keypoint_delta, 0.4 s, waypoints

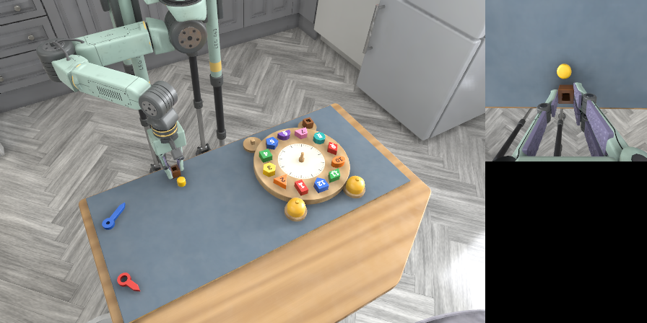R -197 796 672, 0 100 0, -88 0 -47, 25. Base. Camera 838, 0 75 66, 100 0 0

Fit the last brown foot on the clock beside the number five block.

R508453504492499495508499505
